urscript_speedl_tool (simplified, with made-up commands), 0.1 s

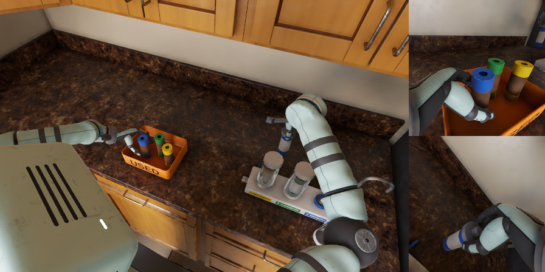R 276 581 507, 4 100 -1, 35 0 94, 37, tips 13 14 105, 18 63 106, 4 63 106. L -218 722 547, 65 66 -36, -49 1 -87, 56, tips 13 -5 104, 18 -74 105, 3 -73 105. Base. Camera 777, 1 77 64, 100 -1 0

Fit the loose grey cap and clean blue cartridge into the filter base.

right: speedl(in_tool([-0.248, -0.083, -0.011, 0.02, 0.01, 0.30]), a=5)
right: rq_move(187)
right: set_thumb([0.000, 0.000, 0.000])
right: set_index([0.000, 0.000, 0.000])
right: set_middle([0.000, 0.000, 0.000])
left: speedl(in_tool([0.061, 0.007, -0.051, 0.00, 0.00, 0.00]), a=5)
left: rq_move(78)
left: set_thumb([0.000, 0.000, 0.000])
left: set_index([0.000, 0.000, 0.000])
left: set_middle([0.000, 0.000, 0.000])
set_base([0.000, 0.000, 0.00])
